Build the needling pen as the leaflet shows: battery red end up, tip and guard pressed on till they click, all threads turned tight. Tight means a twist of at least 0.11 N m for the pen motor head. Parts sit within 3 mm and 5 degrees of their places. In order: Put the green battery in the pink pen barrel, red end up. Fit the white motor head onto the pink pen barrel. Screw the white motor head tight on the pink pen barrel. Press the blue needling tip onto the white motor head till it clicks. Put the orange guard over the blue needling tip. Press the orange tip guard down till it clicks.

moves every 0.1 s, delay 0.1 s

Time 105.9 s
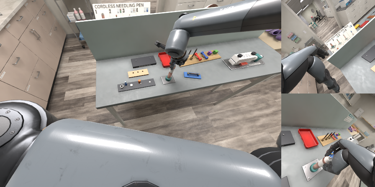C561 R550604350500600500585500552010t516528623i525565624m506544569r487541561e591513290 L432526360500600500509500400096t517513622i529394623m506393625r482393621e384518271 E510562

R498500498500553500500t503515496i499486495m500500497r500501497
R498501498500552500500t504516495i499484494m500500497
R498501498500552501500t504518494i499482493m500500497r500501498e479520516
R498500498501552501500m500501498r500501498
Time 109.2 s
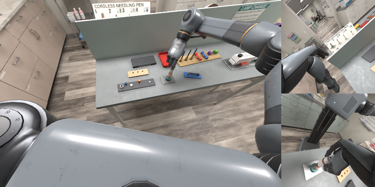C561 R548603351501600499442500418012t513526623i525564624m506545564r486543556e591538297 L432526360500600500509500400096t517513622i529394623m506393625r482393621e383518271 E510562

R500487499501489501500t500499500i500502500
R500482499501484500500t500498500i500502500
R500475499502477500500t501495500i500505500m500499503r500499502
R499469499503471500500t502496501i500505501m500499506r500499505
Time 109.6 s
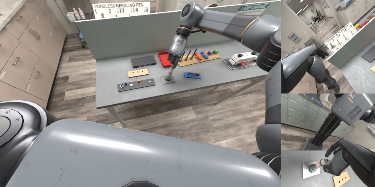C561 R548595351500600502464501407016t513523623i525566624m506545564r486543557e588534298 L432525360500600500509500400096t517513622i529394623m506393625r482393621e383518271 E510562

R494465498505465499500t503497501i501505501m500499507r500499505
R487464496506461499500m500500506r500499505
R477469494507459498500m500500505r500499505e481465498
R468477492508458497500i500501500r500499505e477463497
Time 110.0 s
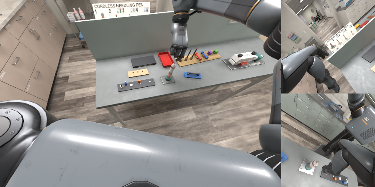C561 R542581350497599510519511402021t516520624i526571625m506544573r487541563e582521298 L432525360500600500509500400096t517513622i529394623m506393625r482393621e383518271 E510562

R462486492507458496500m500500502e473465496
R461492492506458495500e472472497
R462497492505458494500t501500500e473479498
R462499492504458493500
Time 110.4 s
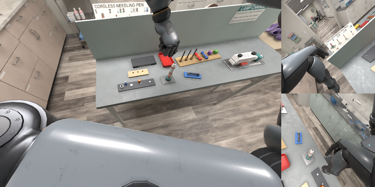C561 R526577347495598517574515435021t516520624i526572625m506544574r487541566e570509297 L432526360500600500509500400096t517513622i529394623m506393625r482393621e384518271 E510562

R462502493503458493500
R463504494502458493500
R464507495500458492500
R465510495499458492500
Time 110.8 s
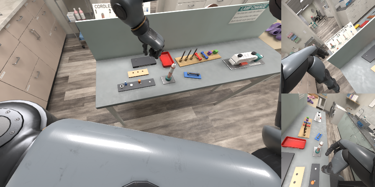C561 R510579344495598517600506493021t517520624i526572625m506544574r487541566e560505297 L432526360500600500509500400096t517513622i529394623m506393625r482393621e383518271 E510562

R466513496498458492500
R467515497498457493500
R469517497498457494500
R470519497497458494500
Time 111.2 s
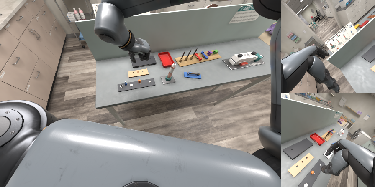C561 R496585342497599511583497555021t517520624i526572625m506544574r487541566e553505296 L432526360500600500509500400096t517513622i529394623m506393625r482393621e383518271 E510562

R471522497497458495500
R472524498496458496500
R473527498497457497500
R475530499497458498500
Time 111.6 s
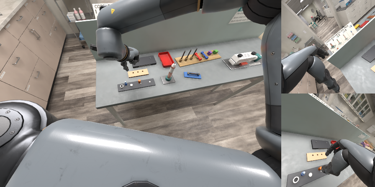C561 R483596341499600504533496594021t517520624i526572625m506544574r487541567e553508298 L432526360500600500509500400096t517513622i529394623m506393625r482393621e383518271 E510562

R479532499498460498500
R483533499498464499500
R489531499499470500500
R496528500499477501500
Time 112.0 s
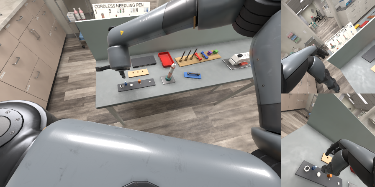C561 R475608340501600501484499599021t517520624i526572625m506544574r487541567e555514301 L432526360500600500509500400096t517513622i529394623m506393625r482393621e383518271 E510562

R500524501499484501500
R501521501500490500500
R500516501
R500510501500499501500
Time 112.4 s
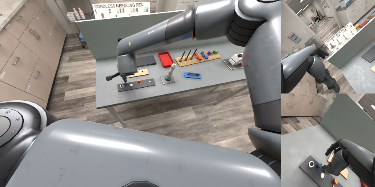C561 R474618340500600501463499593021t517520624i526572625m506544574r487541567e557521303 L432526360500600500509500400096t517513622i529394623m506393625r482393621e383518271 E510562

R500505500
hold
hold
R501500500
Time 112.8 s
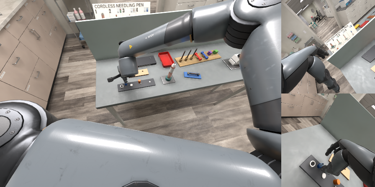C561 R474620340499600501463499593021t517520624i526572625m506544574r487541567e557522304 L432526360500600500509500400096t517513622i529394623m506393625r482393621e383518271 E510562

hold
R500500500
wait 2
R501503498t500506500i500496500
R502508496500500499500
R502512496t500506500i500496500
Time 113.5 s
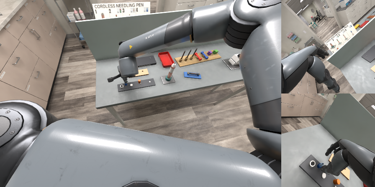C561 R475621339499600501463499593018t517523624i526570625m506544574r487541567e557522304 L432526360500600500509500400096t517513622i529394623m506393625r482393621e383518271 E510562

R502514498t500503499
R501513500499500500500t500506499i499494499m500500499r500500499
R500510500t500503500i500496500m500500501r500499500
R500506500t500503500i500496500
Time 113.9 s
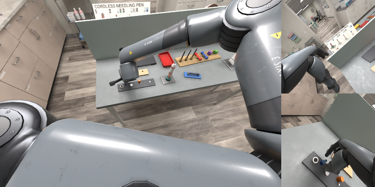C561 R475626339500600500463500593009t517529623i525565624m506544574r487541566e556526305 L432526360500600500509500400096t517513622i529394623m506393625r482393621e383518271 E510562

R501504499t500503500i500497500m500500501r500500501
Rt500504500i500496500
R500501500i500496500
Rt500504500i500496500
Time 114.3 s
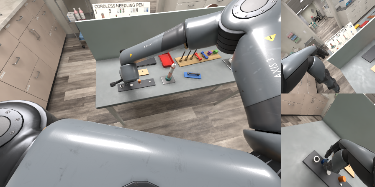C561 R476628339500600500463500593003t517533623i525561625m506544575r487540567e556526305 L432526360500600500509500400096t517513622i529394623m506393625r482393621e383518271 E510562

Rt500504500i500496500
Rt500504500i500496500
Rt500502499i500498499m500500499r500500499
Rt501506497i500494497m500500497r500500497
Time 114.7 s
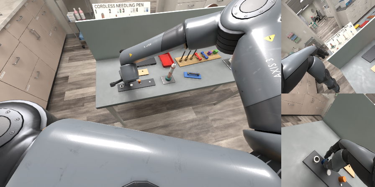C561 R475628339500600500463500593000t517535624i524558625m506544575r487540567e556526305 L432526360500600500509500400096t517513622i529394623m506393625r482393621e383518271 E510562

Rt501508497i499492496
R500499500m500500497r500500497
R500495499500501500500t501508498m500500497r500500497
R500490499500502500500t502508498m500500497r500500497
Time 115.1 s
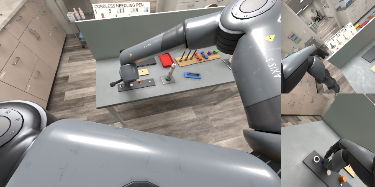C561 R475628339500600500463500593000t516536623i524557624m506544572r487540563e556526305 L432526360500600500509500400096t517513622i529394623m506393625r482393621e383518271 E510562

R500483500500503500500i499493498m500500497r500500497
R501476500500503500500t503505499i500495499m500500497r500500497
R507468501500505500500t503502500i500497500m500500497
R514462502500506500500i500497499r500501499
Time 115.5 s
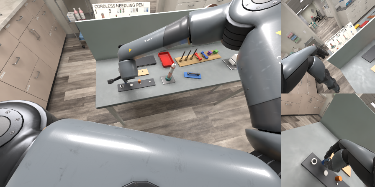C561 R476619339500600500467500594000t516536623i524557625m506544568r487540560e558520303 L432526360500600500509500400096t517513622i529394623m506393625r482393621e383518271 E510562

R523458504500508500500t501504499
R530456505500509500500t501505498i500495498r500501500
R536458506499509500500t500507498i499494498m500501499r500501499
R539460507499509500500t501507498i499493497m500501498
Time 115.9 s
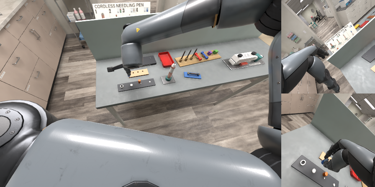C561 R487601341500600500479500598000t517535623i524557625m506544566r487541559e571509297 L432526360500600500509500400096t517513622i529394623m506393625r482393621e383518271 E510562

R543464507499510500500t501508498i499492497r500501498
R546468507500510499500t502509498i499491497
R549473508500510499500m500500499
R551477508500510500500
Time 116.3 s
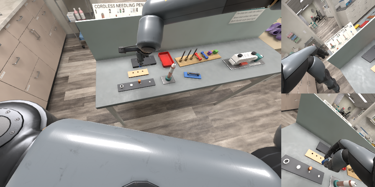C561 R505586344500600500493500600000t516536623i524557624m506545564r486543557e586503287 L432526360500600500509500400096t517513622i529394623m506393625r482393621e383518271 E510562

R553482508499510500500e531495474
R553486508499510499500
R554489508500509499500
R553494507500509500500t502506498i499494498
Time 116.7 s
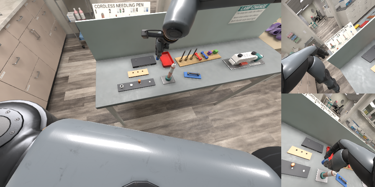C561 R528578348500600500508500600000t516536623i524557625m506545564r486543557e600502276 L432525360500600500509500400096t517513622i529394623m506393625r482393621e383518271 E510562

R547503506500508500500t503503499i500496499m500500501
R538512505500506499500m500500502r500500501
R526517504500504499500t502504499r500499502
R514518502t501504499m500499502
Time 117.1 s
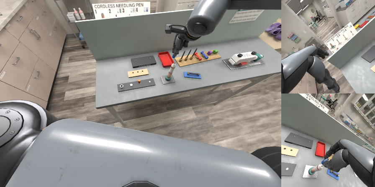C561 R547581350500600500519500598000t518535623i524557625m506545565r486543557e607506270 L432525360500600500509500400096t517513622i529394623m506393625r482393621e383518271 E510562

R505515501r500499502e499501502
R501510500
R500504500
R500502500
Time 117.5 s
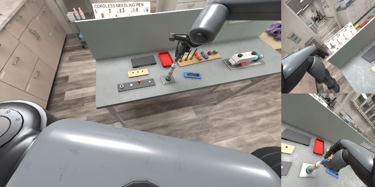C561 R549586351500600500519500598000t517535623i524557625m506544567r487541560e608507270 L432526360500600500509500400096t517513622i529394623m506393625r482393621e383518271 E510562

hold
hold
hold
hold
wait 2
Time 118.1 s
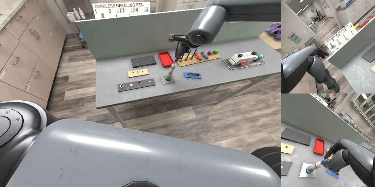C561 R549587351500600500519500598000t517535623i524557625m506544567r487541560e607507271 L432525360500600500509500400096t517513622i529394623m506393625r482393621e383518271 E510562

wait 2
R500502500501500500500t501506499i500494498m500500501
R500504500502500500500t501508498i499492497m500501499r500501499
R500505499503500501500m500501498r500501498
R500505500503500501500t501509498i499491497
R500506500t502509497m500500498r500501498
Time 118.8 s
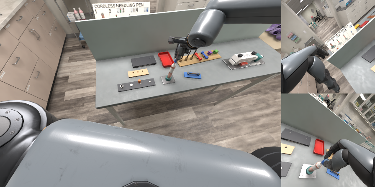C561 R549588351500600503519497598000t516536624i524557625m506545565r487542558e608507270 L432525360500600500509500400096t517513622i529394623m506393625r482393621e383518271 E510562

R500506500
R500507500
R500507500
R500508499i499490496
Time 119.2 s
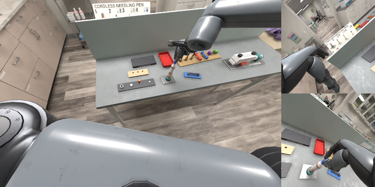C561 R549590351500600504519496598000t516537623i524557625m506545564r486543557e608508271 L432525360500600500509500400096t517513622i529394623m506393625r482393621e383518271 E510562

R501510499t503510497i499488495
R501513500t504512496i499486494
R502515500t504515495i499485494
R502514500t503516495i499485494
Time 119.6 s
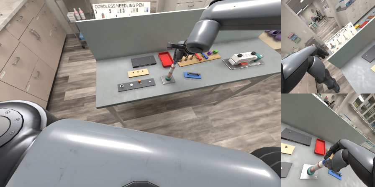C561 R549592351499600505519495598000t516538623i524555624m506545564r486543557e608509273 L432525360500600500509500400096t517513622i529394623m506393625r482393621e384518271 E510562

R503516500t502511497i499490496
R503514501t502510497m500500501r500499501
R504514501t503509497i500492497m500500502
R504514501t503504499i500496499m500500503r500499502
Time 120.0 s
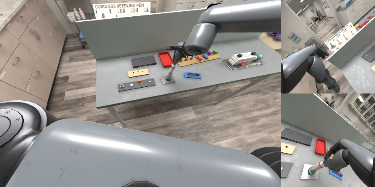C561 R549594352499600506519495598000t515538623i524554624m506545564r486542557e608509274 L432525360500600500509500400096t517513622i529394623m506393625r482393621e384518272 E510562

Rm500499503r500499503
hold
Rt502505499m500500503r500499503
hold
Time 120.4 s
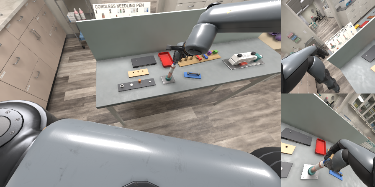C561 R549594352499600506519495598000t515537622i524554624m506544568r487541561e608509274 L432525360500600500509500400096t517513622i529394623m506393625r482393621e384518272 E510562

R504509501
R504505501
R503502501
R503499500
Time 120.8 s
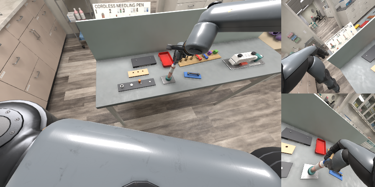C561 R549593351499600504519496598000t515537623i524554624m506544570r487541562e608509273 L432525360500600500509500400096t517513622i529394623m506393625r482393621e384518271 E510562

R503498500
R503498500t502507498i500495498
Rt502508498i499493497
Rt502509498m500500499r500500499
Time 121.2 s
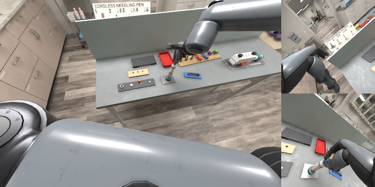C561 R549593350499600504519496598000t516537623i524554624m506544570r487541562e608509272 L432525360500600500509500400096t517513622i529394623m506393625r482393621e384518271 E510562

Rt502510497i499492497r500501499
Rt502511496i499490496m500500498r500501498
hold
R503499501t502504498i500496498m500500501r500500501
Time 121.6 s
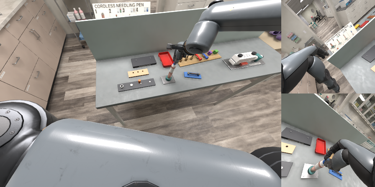C561 R549593350499600504519496598000t516538623i524555624m506544568r487542560e608509272 L432525360500600500509500400096t517513622i529394623m506393625r482393621e384518271 E510562

Rt501492500i501508500m500499504r500499504
R503497500t501484501i501517501m500500506r500499506
R503492500t501483501i502518501m500500505r500499505
R501485500t500489501
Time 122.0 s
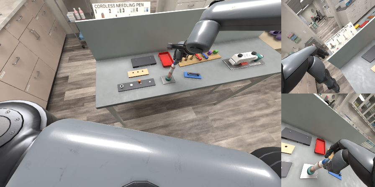C561 R549591351499600504519496598015t517525624i525569625m506544574r487540566e608508271 L432525360500600500509500400096t517513622i529394623m506393625r482393621e383518271 E510562

R498479500500499500500t500496500i500504500
R492474499500498500500
R483472498500497500500i500499500e494488498 L499500499
R469480497499496499500e485487509
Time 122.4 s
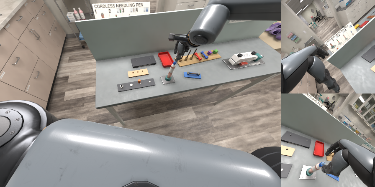C561 R546581350499600504517496599021t517521624i526573625m506544575r487540567e607505269 L432526360500600500509500400096t517513622i529394623m506393625r482393621e383518271 E510562

R455492495499495499500e477490520 L499500500
R448505495500494500500e472494526
R447513495500493500500
R452523495499492500500 L501500501
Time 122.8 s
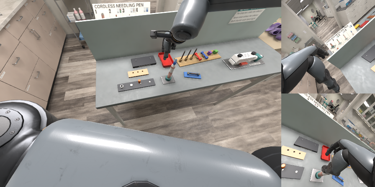C561 R528581349500600504509496600021t517521624i526572625m506544575r487540567e599502276 L432526360500600500509500400096t517513622i529394623m506393625r482393621e383518271 E510562

R458531495499491500500
R463537495499490500500
R466540496499490500500
R469543497499490500500
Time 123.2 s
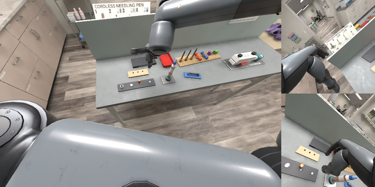C561 R508597346501600501494499600021t517521624i526572625m506544575r487540567e584508292 L432525360500600500509500400096t517513622i529394623m506393625r482393621e383518271 E510562

R472544497499490500500e476520520
R480541497499492501500e480520516
R487537498500494501500 L500500499
R494530499500496500500
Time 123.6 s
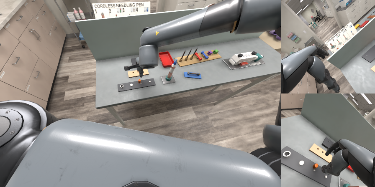C561 R499615345500600500482500598021t517521624i526572625m506544575r487540567e575517299 L432525360500600500509500400096t517513622i529394623m506393625r482393621e384518271 E510562

R499523500500498500500
R501515500
R500510500
R500505500
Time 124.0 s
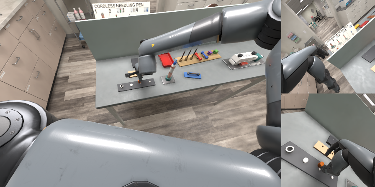C561 R498622345500600499480501598021t517521624i526572625m506544575r487540567e573521301 L432525360500600500509500400096t517513622i529394623m506393625r482393621e383518271 E510562

hold
hold
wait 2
R501503498t500501500i500499500
R502507496t500505499i499495499m500500499r500500499
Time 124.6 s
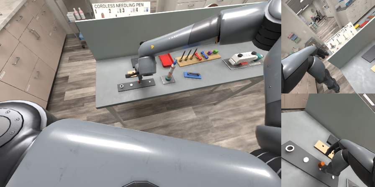C561 R498623344500600500480500598021t517521624i526572625m506544575r487540567e573522301 L432525360500600500509500400096t517513622i529394623m506393625r482393621e383518271 E510562

R501510496501499500500t500502500i500498500m500500501r500500501
R501512498t500502500i500499500m500500501r500500501
R500511499t501505499i500496499m500500499r500500499
R500509499t500503500i500496500m500500499r500500499
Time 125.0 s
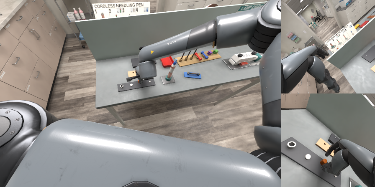C561 R499628343500600500479500598015t517524623i525569624m506544575r487540567e573524302 L432525360500600500509500400096t517513622i529394623m506393625r482393621e383518271 E510562

R500506500t500503500m500500501
R500503500t500502501i500498501m500500501r500500501
R500501500t500503500i500497500
Rt500503500i500496500
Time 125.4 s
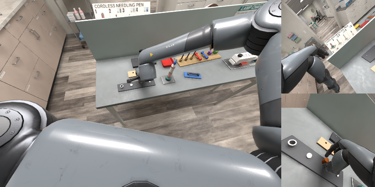C561 R499629343500600500479500598010t517528624i525565625m506544575r487540567e572526303 L432525360500600500509500400096t517513622i529394623m506393625r482393621e383518271 E510562

Rt500504500i500495500
Ri500496500
Rt500504500i500495500
Rt500501499i500498499
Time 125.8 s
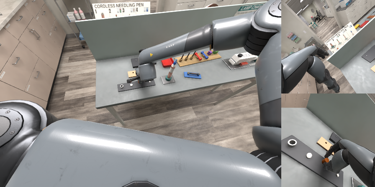C561 R499629343500600500479500598005t517531624i525561625m506544575r487540567e572526303 L432525360500600500509500400096t517513622i529394623m506393625r482393621e383518271 E510562

Rt500505499i499495498m500500498r500500498
Rt501509497i499491496m500500497r500500497
R500499500t501510497m500500497
R500496500500501500500i499491497m500500497r500500497
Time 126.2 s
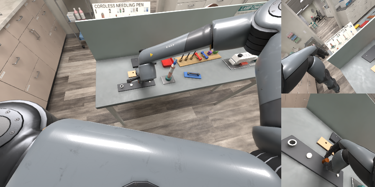C561 R499629343500600500479500598003t516532623i525559624m506544572r487540564e572526303 L432525360500600500509500400096t517513622i529394623m506393625r482393621e383518271 E510562

R500491500500502500500m500500497r500500497
R500484499500502500500m500500497r500500497
R500478499500503500500t503505499i500494498m500500497r500500497
R502470500500504500500t503503500i500497499m500500497r500500497
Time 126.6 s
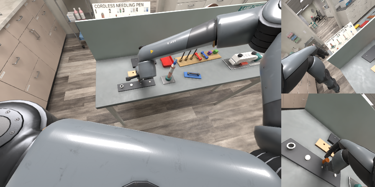C561 R499623343500600500483500598003t516532623i525559624m506544569r487540561e573522301 L432525360500600500509500400096t517513622i529394623m506393625r482393621e383518271 E510562

R506463501500505500500m500500497r500501498
R513458501500506500500t501504499m500500499
R521456502499507500500i500496499r500501500
R527455504499508500500t501505499i500495499
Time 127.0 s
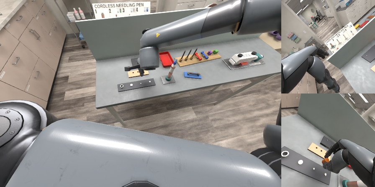C561 R503608344500600501490499599004t517532623i525560624m506544566r487541559e578515297 L432525360500600500509500400096t517513622i529394623m506393625r482393621e384518271 E510562

R531456505500508500500t501506498i499494498
R534458505500508500500t501507498i499493497m500500499r500501499e526480474
R537460505499508500500t501508498i499492497m500501498r500501498
R539463505499507499500t502509498i499491497
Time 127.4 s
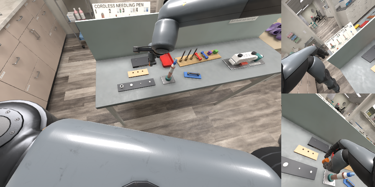C561 R519587346500600500504500600003t516532623i525559624m506544566r487542558e592504284 L432526360500600500509500400096t517513622i529394623m506393625r482393621e383518271 E510562

R541466506500507499500m500501498
R544473507500507500500
R546482506500507500500t502508498i499493498
R543495505500506500500t502504499i500496499
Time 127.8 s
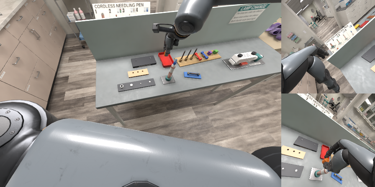C561 R537575349500600501514499599004t516532623i525559624m506545564r486542557e603503272 L432526360500600500509500400096t517513622i529394623m506393625r482393621e383518271 E510562

R537505504500505500500t502503499i500497499m500499502r500500501e515505485
R525513503i500496499r500499502e508504492
R514515502500501499500m500499503
R506513502
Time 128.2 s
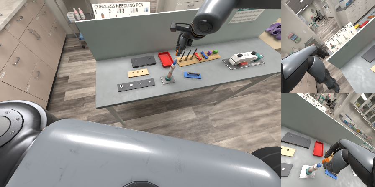C561 R549579351500600501518499598004t517531623i525560625m506544566r487542559e608505268 L432526360500600500509500400096t517513622i529394623m506393625r482393621e383518271 E510562

R501510501
hold
hold
hold
